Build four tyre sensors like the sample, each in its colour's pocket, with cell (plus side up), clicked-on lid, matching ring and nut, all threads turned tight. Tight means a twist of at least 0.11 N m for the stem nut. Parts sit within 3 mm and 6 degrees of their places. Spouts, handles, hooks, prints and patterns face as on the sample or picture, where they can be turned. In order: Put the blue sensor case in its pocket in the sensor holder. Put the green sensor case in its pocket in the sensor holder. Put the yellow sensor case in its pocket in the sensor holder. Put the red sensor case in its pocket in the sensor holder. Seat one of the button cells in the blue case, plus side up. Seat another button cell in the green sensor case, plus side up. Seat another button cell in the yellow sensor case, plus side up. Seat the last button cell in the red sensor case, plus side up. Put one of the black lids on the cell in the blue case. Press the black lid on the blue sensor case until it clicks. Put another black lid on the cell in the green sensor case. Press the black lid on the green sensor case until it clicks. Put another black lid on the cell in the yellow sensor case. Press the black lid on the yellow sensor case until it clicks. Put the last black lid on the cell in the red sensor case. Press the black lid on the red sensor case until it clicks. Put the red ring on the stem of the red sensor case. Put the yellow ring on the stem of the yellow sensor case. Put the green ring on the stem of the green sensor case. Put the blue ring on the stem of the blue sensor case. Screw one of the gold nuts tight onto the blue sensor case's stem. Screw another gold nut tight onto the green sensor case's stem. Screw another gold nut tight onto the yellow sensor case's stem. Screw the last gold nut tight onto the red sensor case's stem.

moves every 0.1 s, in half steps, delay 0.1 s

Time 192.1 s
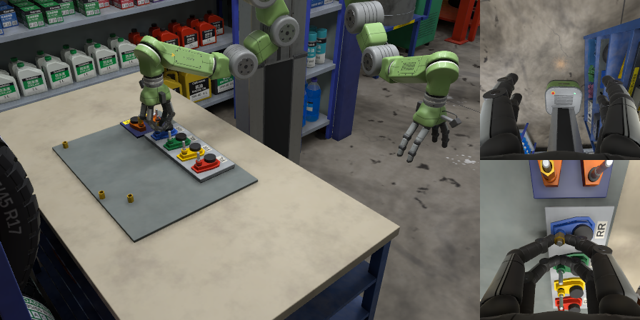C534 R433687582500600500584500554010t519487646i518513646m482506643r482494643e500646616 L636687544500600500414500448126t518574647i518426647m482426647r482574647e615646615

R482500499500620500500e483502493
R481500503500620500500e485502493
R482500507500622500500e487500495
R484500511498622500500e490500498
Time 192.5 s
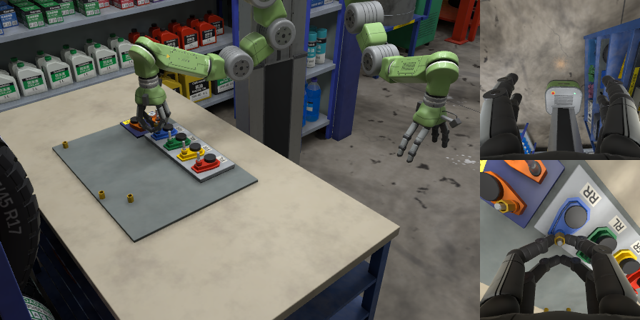C534 R429687582500600500592500462010t519487646i518513646m482506643r482494643e495646614 L636687544500600500414500448126t518574647i518426647m482426647r482574647e615646616

R485500514498622500500e492500501
R489500516500622500500e494504501
R492500519500620500500e497504504 Le500496498
R496500520500620500500e501504504
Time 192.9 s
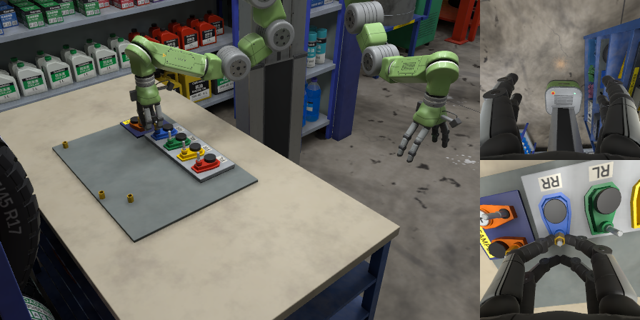C534 R427687584500600500540500409010t519487646i518513646m482506643r482494643e494646614 L636687544500600500414500448126t518574647i518426647m482426647r482574647e615646615

R500500520500622500500e507502505
R504500521500622500500e509502508
R509500520500622500500e513502508
R511500518500622500500e515504507
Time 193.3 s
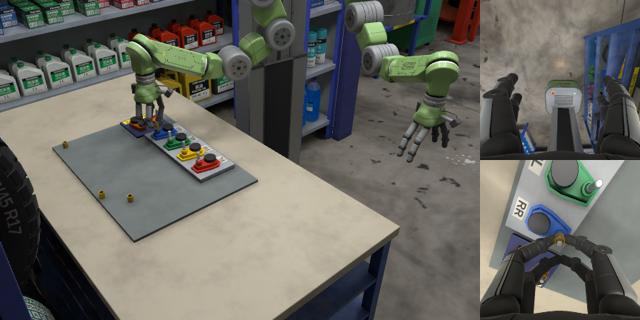C534 R427687588500600500457500410010t519487646i518513646m482506643r482494643e495647615 L636687544500600500414500448126t518574647i518426647m482426647r482574647e615645616

R514500515500620500500e517502507
R516500511500620500500e519500508
R519500508500622500500e517506505
R519500506500620500500e513514505
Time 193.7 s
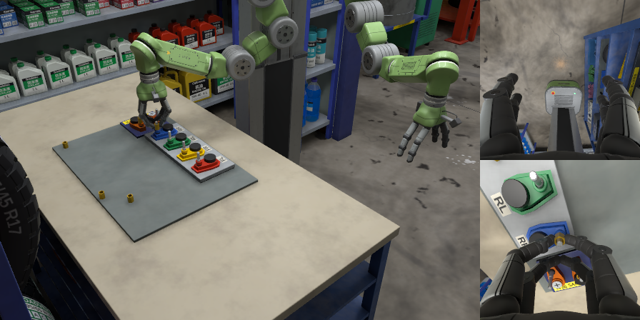C534 R430687590500600500403500474010t519487646i518513646m482506643r482494643e498647617 L636687544500600500414500448126t518574647i518426647m482426647r482574647e615645616

R516500501500606500500
R514500499500586500500
R508500499500550500500
hold
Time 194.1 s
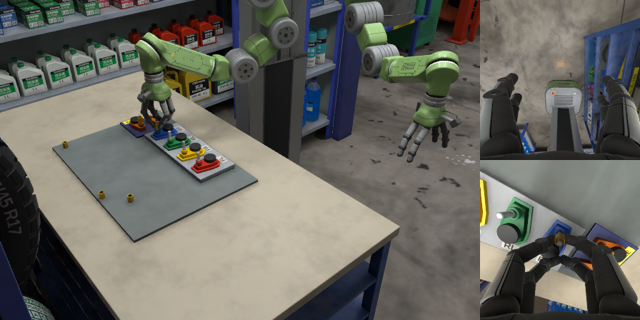C534 R433687590499600500409500542010t519487646i518513646m482506643r482494643e500650617 L636687544500600500414500448126t518574647i518426647m482426647r482574647e615646615

hold
R500500502500500500500
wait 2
R500498502t500510496i500485494m500492497r500508497
R500498502500496500500t500503499i500495498m500497499r500503499
R497498504500474500500t500499500i500501500m500501500r500499500
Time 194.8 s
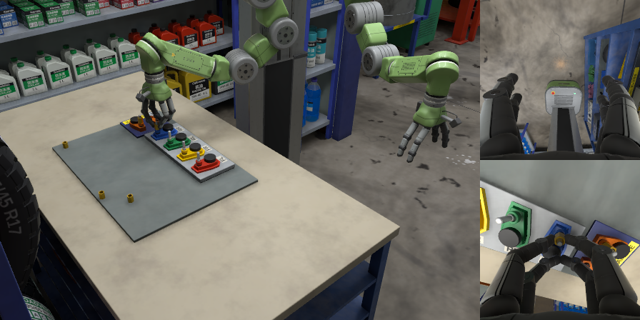C534 R433687590500600500411500545010t519487646i518513646m482506643r482494643e500651617 L636687544500600500414500448126t518574647i518426647m482426647r482574647e615646615

R493496505500448500500t500499500i500501500
R487498506500416500500t500498500i500501500m500502500r500498500
R483498503500392500500t500498500i500502500m500502500r500498500
R482498501500378500500t500495500i500505500m500507501r500493501
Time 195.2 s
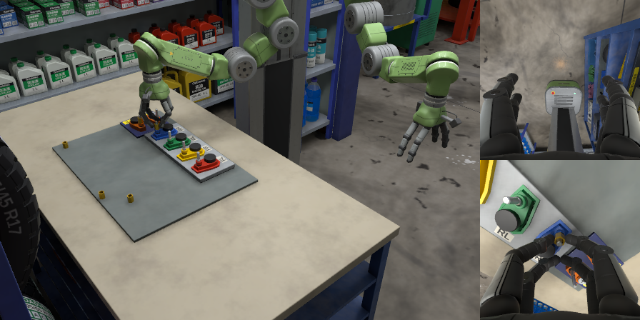C534 R431687590500600500400500502015t519485646i518516647m482508644r482492644e499649617 L636687544500600500414500448126t518574647i518426647m482426647r482574647e615646615

R482498497500376500500t500494500i500505500m500509502r500491502e491472496
R485498493500376500500t500496500m500509502r500491502e492470497 Le500494502
R488498490500376500500t500499500m500507502r500493502e493472495 Le500498500
R492500486500376500500e495478495 Le500504498
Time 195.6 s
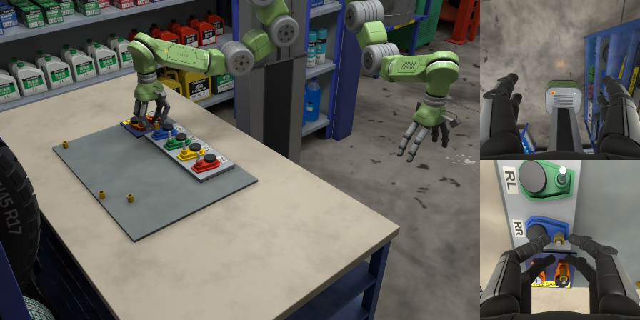C534 R427687588500600500444500417026t519479646i518521647m482517646r482482646e497642616 L636687544500600500414500448126t518574647i518426647m482426647r482574647e615645616

R495498483500376502500m500503501e495488495
R499498484500376502500e497494495
R503498484500376500500r500499500e497500495
R507498485500376500500e501500496
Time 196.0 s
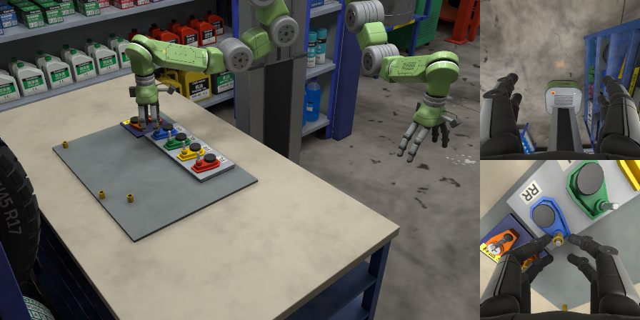C534 R427687585500600500518500402026t519479646i518521647m482520647r482480646e496640615 L636687544500600500414500448126t518574647i518426647m482426647r482574647e615645616

R511498486500376500500e505502497
R514498490500376500500e508502499
R518500493500376500500e510504502
R519500495500376500500e512506502
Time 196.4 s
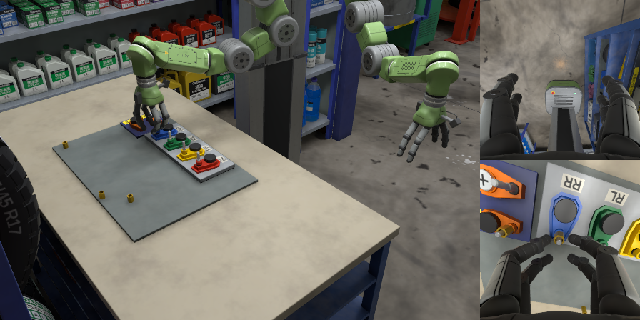C534 R429687582500600500587500452026t519479646i518521647m482520647r482480646e497640615 L636687544500600500414500448126t518574647i518426647m482426647r482574647e615645616

R520498500500376500500e513504505
R519498506500376498500e515502507
R517498509500376500500e515502507
R516498513500376500500e515504509
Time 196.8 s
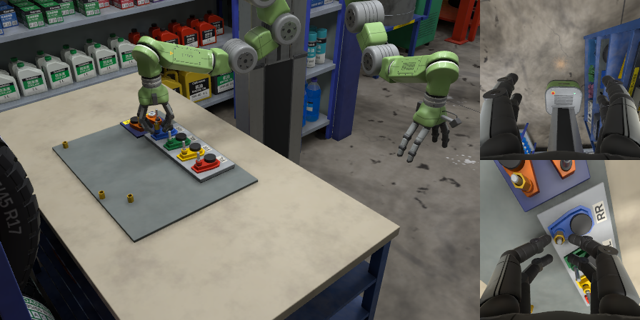C534 R433687582500600500588500547026t519479646i518521647m482520647r482480646e500641616 L636687544500600500414500448126t518574647i518426647m482426647r482574647e615646616

R513498517500376500500e515504509
R511498518500376500500e513504508
R509500520500380500500t500502500i500497500m500497500r500502500e511502508
R505500517500400500500t500504500i500494500m500495500r500504500e507502505
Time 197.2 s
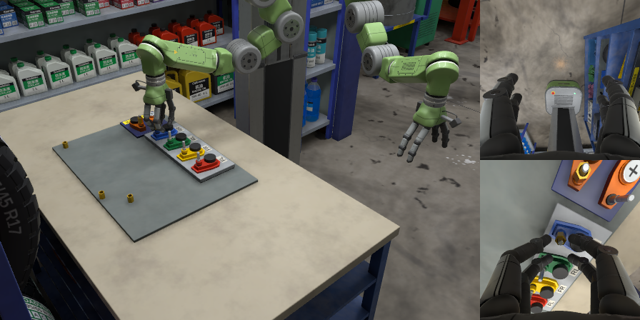C534 R435687584500600500530500595025t519480646i518521647m482520647r482480646e502642617 L636687544500600500414500448126t518574647i518426647m482426647r482574647e615646616

R501498514500426500500t500504500m500495500e504498503
R501500508500460500500t500504500i500494500m500495500r500504500
R499500504500490500500t500504500m500496500r500504500
R500498498500530500500t500504500i500499500r500504500
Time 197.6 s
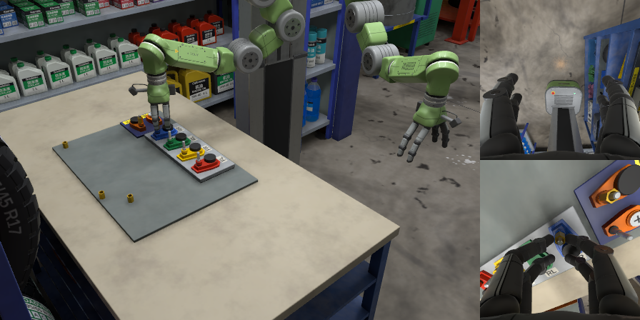C534 R436687586500600500486500599015t519485646i518515647m482515647r482484646e504642618 L636687544500600500414500448126t518574647i518426647m482426647r482574647e615646616

R501498492500564500500t500502499i500494498m500495498r500504499
R498500487500594500500t500507497i500486494m500489495r500510496
R495500485500612500500t500511494i500479490m500483491r500516492
R490500486498620500500t500512495m500486493
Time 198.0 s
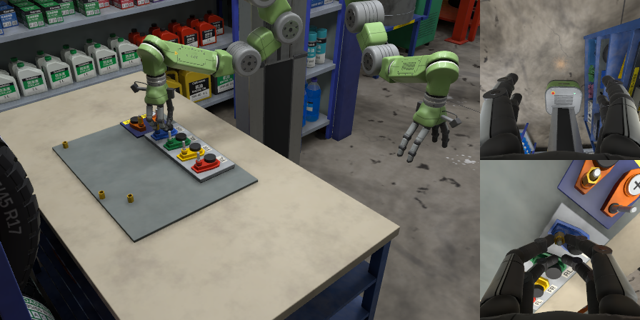C534 R435687584500600500536500593011t519486646i518513646m482507644r482492644e502644617 L636687544500600500414500448126t518574647i518426647m482426647r482574647e615646616

R488500490498622500500t500513495i500480491m500488495r500512495e481514490
R485500491498622500500t500513495e483504491
R483500495500622500500r500511495e483498491
R482500499500622500500m500489495e483500493
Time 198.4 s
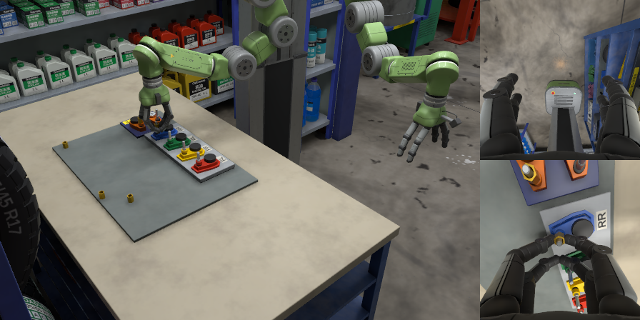C534 R433687581500600500594500533010t519487646i518513646m482504643r482493644e499647615 L636687544500600500414500448126t518574647i518426647m482426647r482574647e615646616

R481500503500622500500e485500493
R482500507500622500500e487500495
R484500511500622500500e488502498
R487500516498622500500e492506501 Le500494500
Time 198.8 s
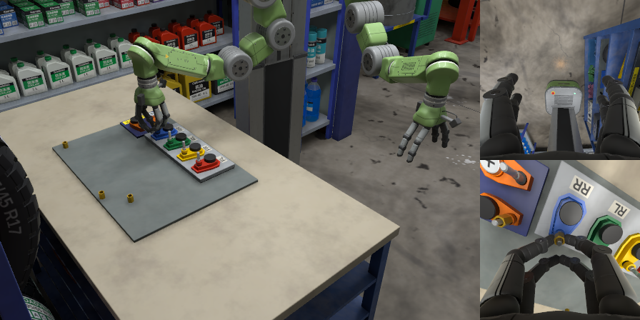C534 R429687582500600500586500450010t519487646i518513646m482504643r482493644e495646614 L636687544500600500414500448126t518574647i518426647m482426647r482574647e615646615

R490500519498622500500e495506503
R492500519500622500500e499504504
R496500520500622500500e501504504
R500500520500622500500e507502505
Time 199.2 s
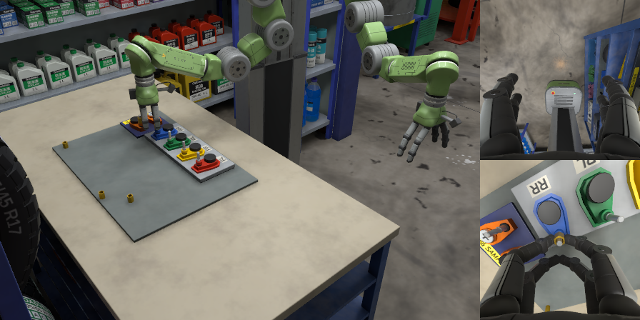C534 R427687585500600500517500401010t519487646i518512646m482504643r482493644e494647614 L636687544500600500414500448126t518574647i518426647m482426647r482574647e615645616

R504500521500620500500e511500508
R509500520500620500500e513500508
R513500517500622500500e515504507
R516500513500622500500e517504507
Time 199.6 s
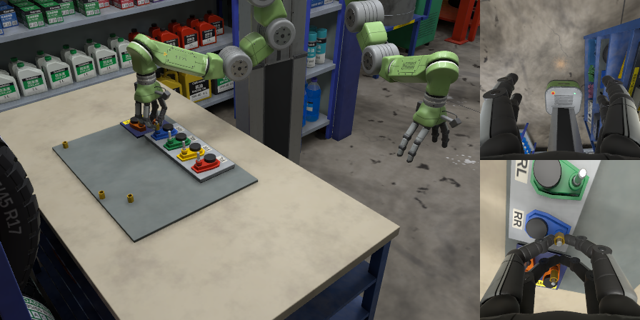C534 R428687589500600500436500423010t519487646i518513646m482504643r482493644e496647616 L636687544500600500414500448126t518574647i518426647m482426647r482574647e615645616

R518500511500622500500e517502507
R519500508500622500500e517504507
R518500503500620500500e513510505
R516500499500606500500e510514502
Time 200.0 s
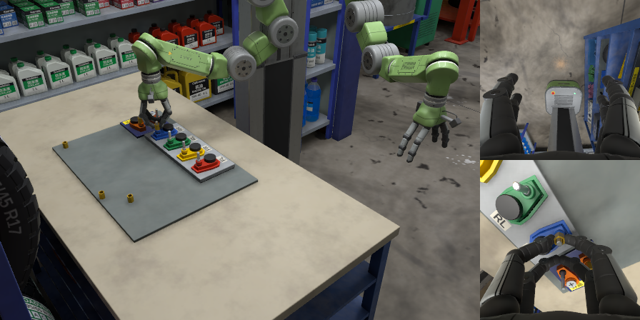C534 R431687590500600500400500500010t519487646i518512646m482504643r482493644e499648617 L636687544500600500414500448126t518574647i518426647m482426647r482574647e615645616

R513500498500584500500
R508500499500550500500
hold
hold
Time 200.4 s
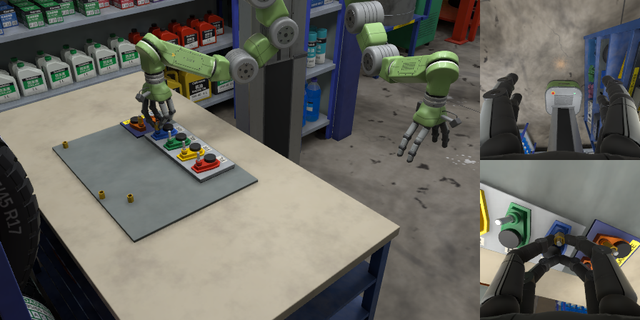C534 R433688590500600500412500548010t519487646i518513646m482504643r482493644e500650617 L636687544500600500414500448126t518574647i518426647m482426647r482574647e615646615

hold
R500498502500500500500t500507497i500490496m500494497r500506497
R500498502500496500500t500501500i500499500m500499500r500501500
R497496504500478500500t500499500i500501500m500501500r500499500
R493496505500454500500t500498500i500501500m500502500r500499500
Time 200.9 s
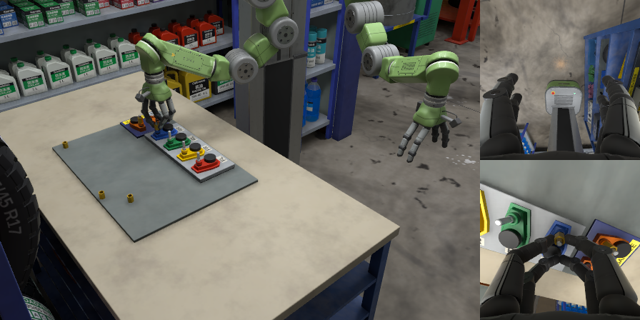C534 R433687590500600500411500546012t519486646i518514647m482505644r482492644e500650617 L636687544500600500414500448126t518574647i518426647m482426647r482574647e615646615

R489498506500424500500t500498500i500501500m500502500r500498500
R485498505500400500500t500497500i500502500m500503500r500497500
R486498501500390500500t500495500i500506499m500510501r500492501
R484498497500386500500t500495500m500511502r500491502
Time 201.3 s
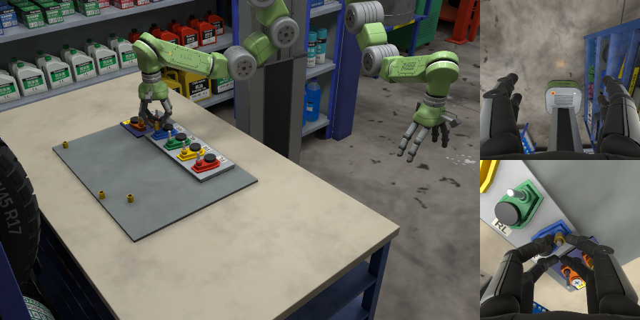C534 R431687590500600500401500490018t519483646i518516647m482508644r482490644e499648617 L636687544500600500414500448126t518574647i518426647m482426647r482574647e615646615

R485498495500388500500t500498500i500504500m500510502r500492502e492474497
R487498494498388500500e492472497 Le500494502
R490500490498386500500m500504501r500497501e494476497 Le500498500
R492500488500386502500m500502501e495482495 Le500504498
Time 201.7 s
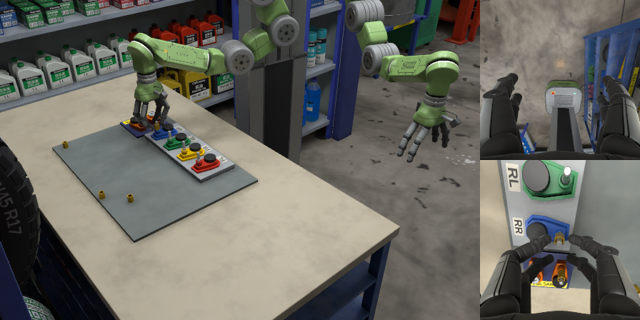C534 R427687588501600500447500415025t519480646i518521646m482519646r482481646e497641616 L635687544500600500414500448126t518574647i518426647m482426647r482574647e615645616

R495496485500388502500e495492495
R499498484500388500500e495496495
R503498486500388500500e497500495
R506498487500386500500e501502496
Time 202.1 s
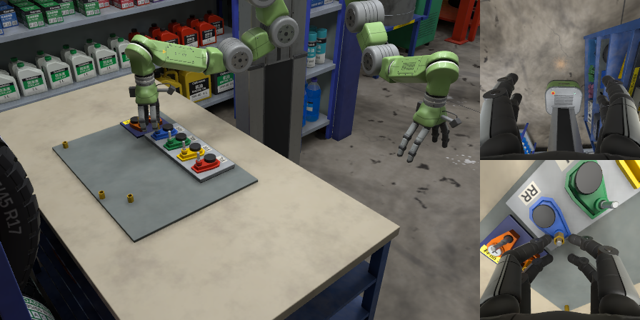C534 R427687585500600500515500401025t519480646i518521646m482520647r482480647e496640615 L636687544500600500414500448126t518574647i518426647m482426647r482574647e615646616

R508498487500386500500
R512498490500392500500t500502500i500497500m500497500r500503500e506500499
R511500494500410500500t500508500i500492500m500492500r500505500e506500501
R509500498500434500500t500510500i500490500m500495500r500505500e506504501
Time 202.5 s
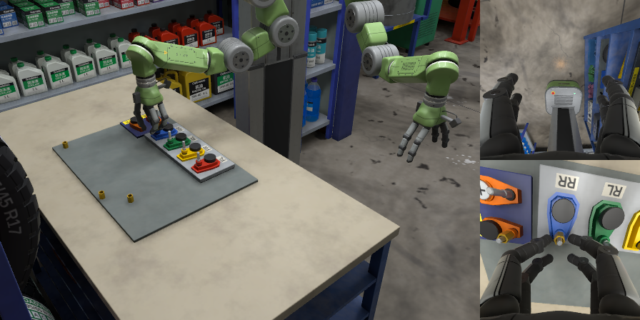C534 R428687582500600500580500440023t519481646i518520647m482519647r482481647e496640615 L636687544500600500414500448126t518574647i518426647m482426647r482574647e615646616

R504498499498464500500t500505500i500495500m500495500r500505500
Rt500499500i500499500m500495500r500505500
R502498502500498500500t500502499i500497499m500498499r500502499
R499498504500504500500t500514494i500481492m500484492r500516492
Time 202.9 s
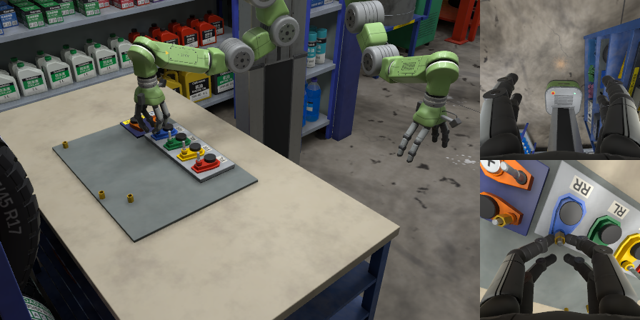C534 R429687582500600500592500460014t519485647i518515647m482512647r482487647e497640615 L636687544500600500414500448126t518574647i518426647m482426647r482574647e615646615

R497500504500526500500t500525487i500467481m500470482r500530482
R495500507500552500500t500531481i500458471m500464475r500536475
R492500509500574500500t500530482i500459472m500469479r500531479
R492502513500584500500t500529483m500470479
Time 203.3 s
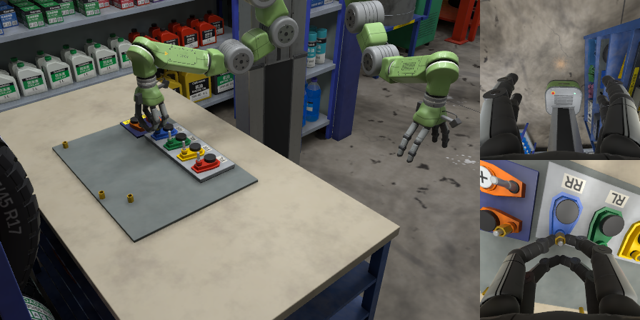C534 R428687582500600500579500439008t519489646i518513646m482504642r482495642e496641615 L636687544500600500414500448126t518574647i518426647m482426647r482574647e615646615

R494502511500570500500
R496502509500546500500
R499502506500524500500
hold
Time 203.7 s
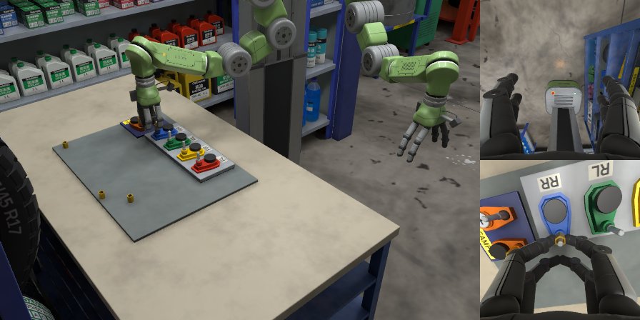C534 R427688584500600500545500411008t519489646i518513646m482504642r482495642e495644614 L636687544500600500414500448126t518574647i518426647m482426647r482574647e615646615

hold
R499502506500530500500
R498502512498564500500
R499502516498594500500
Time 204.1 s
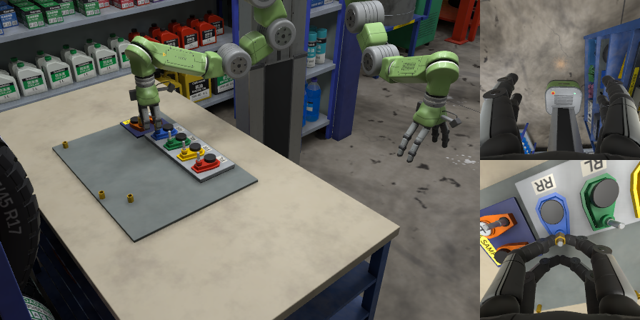C534 R427688584500600500531500405008t518489646i518513646m482504642r482495642e495644614 L636687544500600500414500448126t518574647i518426647m482426647r482574647e615646615

R501502516500606500500
R501502514500590500500e504512503
R502504511500560500500e508502503
R503504507500530500500e506498503
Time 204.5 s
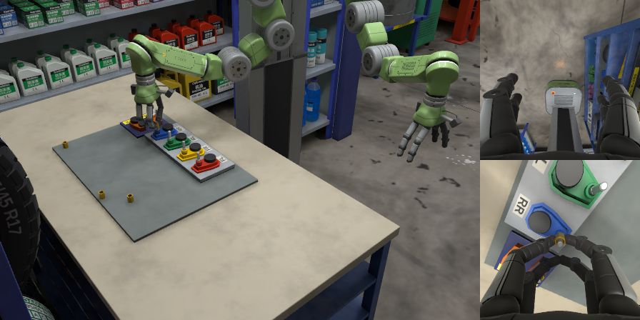C534 R427688587500600500468500405008t518488646i518513646m482504642r482495642e495648615 L636687544500600500414500448126t518574647i518426647m482426647r482574647e615646615

R502502502
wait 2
Rt501523488i500467481m500476485r500524485
R500498500t500508497i500488495m500491496r500509496
R500496500t500499500i500500501m500501500r500500501
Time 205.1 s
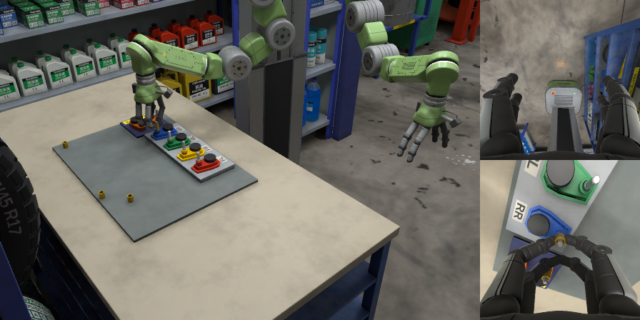C534 R427688588500600500461500408009t517488646i518513646m482504642r482495643e495647615 L636687544500600500414500448126t518574647i518426647m482426647r482574647e615645616

R500496502t500499500i500501500r500499500
Rt501499499i500502499m500501499r500499499
Rt501499499i500502499m500501499r500498499
R502498502t501495500i500505500m500507501r500494501
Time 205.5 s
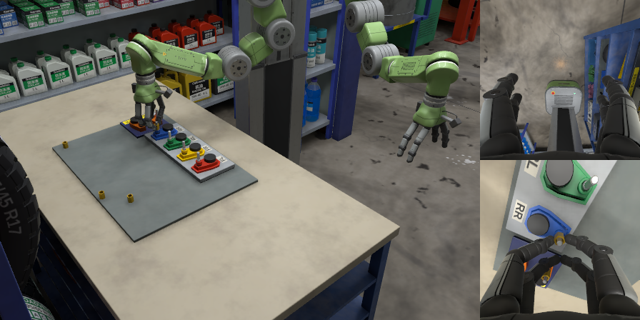C534 R427687587500600500461500408014t517485646i518515647m482507643r482493643e495647615 L636687544500600500414500448126t518574647i518426647m482426647r482574647e615645616

Rt501493500i500506500m500510502r500490502
R502498502t501495501m500511503r500490503
Ri500502500r500492502
R502496502m500505502
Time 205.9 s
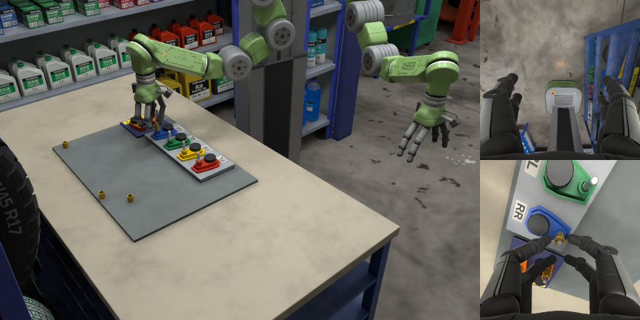C534 R427687587500600500461500408025t518479646i518520646m482515645r482484645e495647615 L636687544500600500414500448126t518574647i518426647m482426647r482574647e615645616

R500492502r500497501
R500484502m500502501
R500478502
R491474502500500502500e494476497 Le502500500
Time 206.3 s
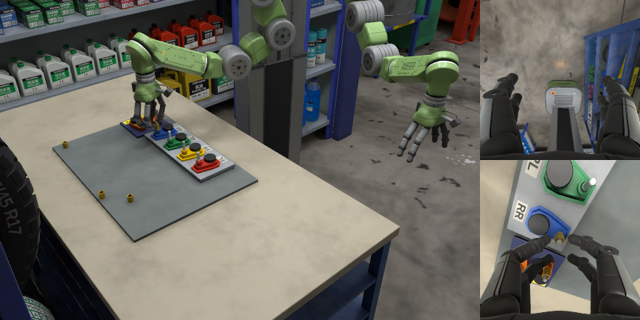C534 R427686587500600500461500408026t519479647i518521646m482520646r482480646e495646615 L636687544500600500414500448126t518574647i518426647m482426647r482574647e615645616

R480472500501500504500
R456476498503498507500
R430484493504498511500
R406490491505496515500
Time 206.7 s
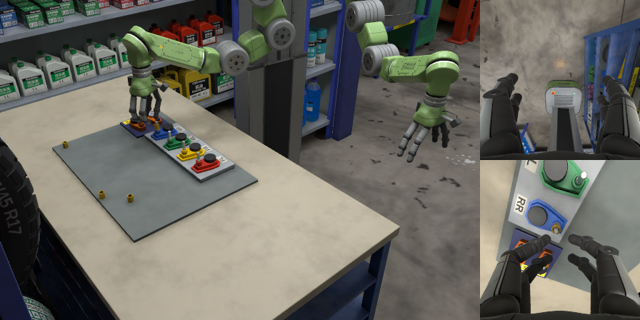C534 R422681587497600501461500408026t519479647i518521646m482521647r482479646e492642614 L636687544500600500414500448126t518574647i518426647m482426647r482574647e615646616

R388494488507496518500
R381498486507496520500
R379504486507496520500
R381512486506494521500
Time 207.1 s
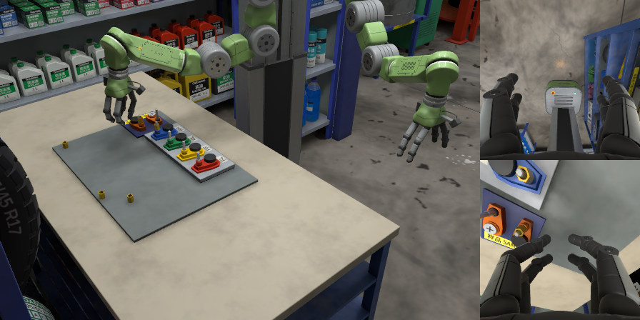C534 R400680584487599506464501407026t519479647i518521646m482521647r482479646e476641608 L635687544500600500414500448126t518574647i518426647m482426647r482574647e615646616

R378520488506494521500
R378532488504494521500
R378538488504496523500
R390538488504496521500
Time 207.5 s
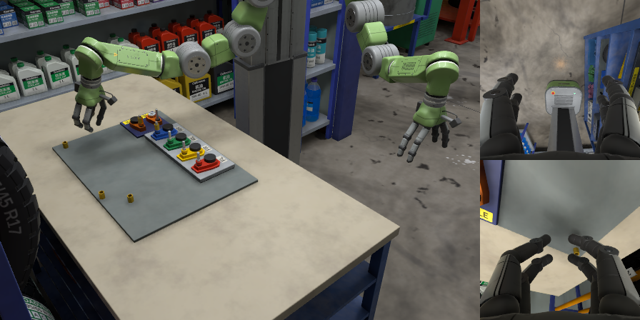C534 R375684581475596510467501406026t519479647i518521646m482521647r482479646e461638603 L636687544500600500414500448126t518574647i518426647m482426647r482574647e615646616

R406532489503496519500
R434522494501496514500
R460514499500498512500
R482506501501498508500
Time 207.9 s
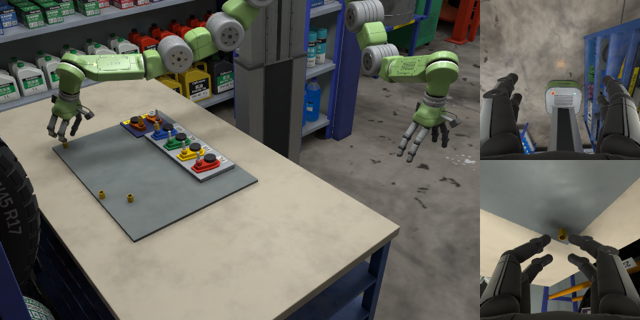C534 R355691578464593512469501405026t519479647i518521646m482521647r482479646e450631599 L635687544500600500414500448126t518574647i518426647m482426647r482574647e615646616

hold
R500500502
hold
hold
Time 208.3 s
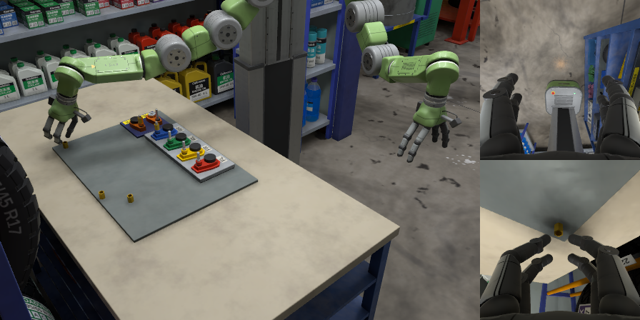C534 R352692578461591512470500405026t519479647i518521646m482521647r482479646e449630598 L636687544500600500414500448126t518574647i518426647m482426647r482574647e615646616

R502506502
R504512503498498500500
R504518503
R501518504500500500500t500503500i500498500m500497500r500503500
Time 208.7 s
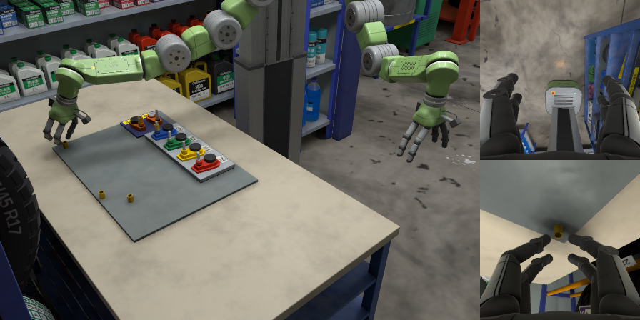C534 R352694578461591511471500404026t519479647i518521646m482521647r482479646e449631598 L636687544500600500414500448126t518574647i518426647m482426647r482574647e615646616

R502514502t500506500i500496500m500495500r500505500
R502508502m500495500
Rt500506500i500496500m500495500r500505500
Rt500505500i500496500m500495500r500505500
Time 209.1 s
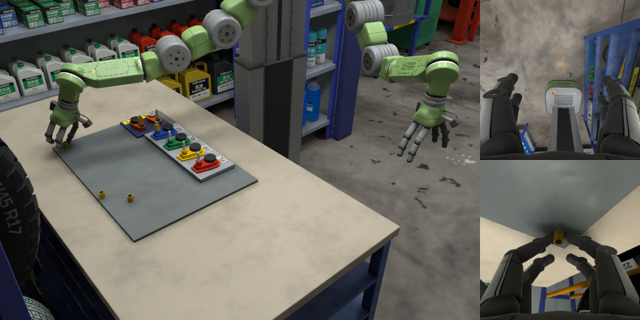C534 R352697578461591512471500404018t519484647i518518646m482517647r482483647e449631598 L636687544500600500414500448126t518574647i518426647m482426647r482574647e615646616

Rt500503500i500496500
Ri500499500m500499500r500501500
Rt500506497i500493497m500493497r500506497
Rt500511495i500486494m500487494r500513494
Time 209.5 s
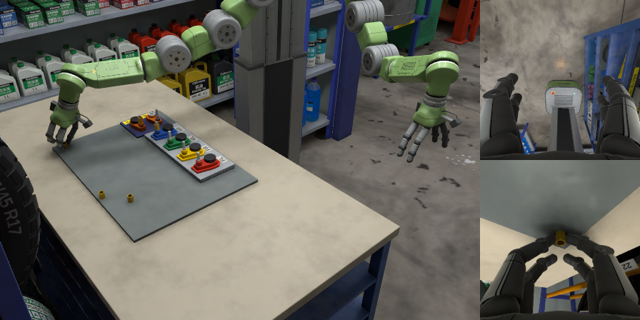C534 R352697578461591512471500404013t519487647i518516647m482513647r482487647e449631598 L636687544500600500414500448126t518574647i518426647m482426647r482574647e615646616

R506496501500494500500t500511495i500485494m500486494r500513494
R516490499500486500500t500512495i500483493m500489495r500511495
R535482498500472500500i500482493m500490495r500510495
R556470494500454500500t500512495m500489495r500511495
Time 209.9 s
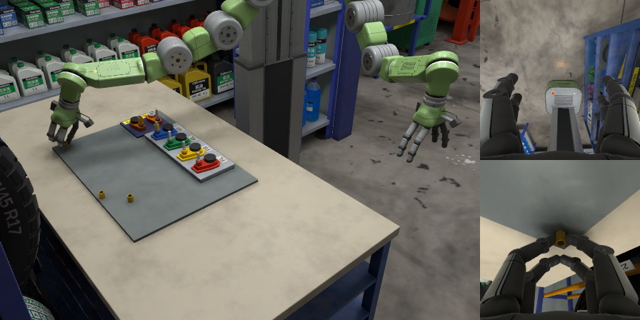C534 R354696577460591509477500403010t519489646i518515646m482505644r482494643e453636600 L635687544500600500414500448126t518574647i518426647m482426647r482574647e615646616

R579458490500436500500m500490496r500510496
R598448488500422500500i500484493m500491496r500509496
R610446486500416500500t500511496i500485494
R612444486500414498500t500510496i500486495m500493497r500507497
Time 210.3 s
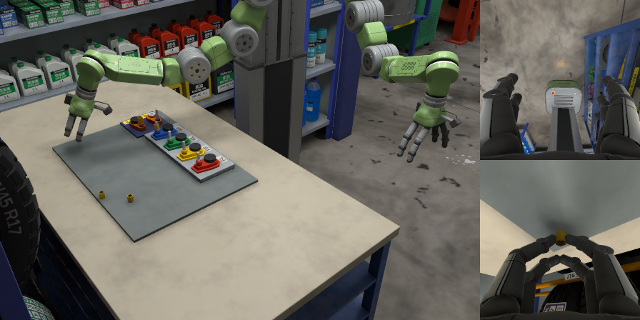C534 R368688575459591493516500401010t519489646i518514646m482505644r482494644e465645605 L636687544500600500414500448126t518574647i518426647m482426647r482574647e615646616

R612448486500412498500t500509496i500487495m500494497r500506497
R610454486500412498500t500508497i500489496m500495498r500505498e553496524 Le498500498
R615466485500412498500t500507497i500490496m500497498r500503499e547492521
R616476487500412498500t500506497i500491497m500498499r500502499e546490517 Le500498500
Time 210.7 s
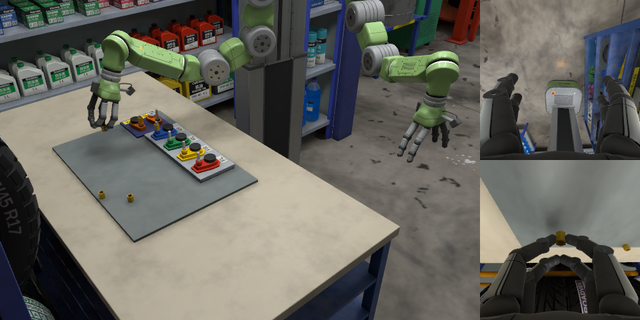C534 R392678571470591472570501429010t519489647i518515646m482506644r482494644e479648612 L636687544500600500414500448126t518574647i518426647m482426647r482574647e615646616

R618486489500412498500i500492497m500498499
R618496489501412496500r500502499
R616498489501412496500t500508497i500489496m500495498r500505498
R616500491498412498500t500510496i500486494m500492497r500508497
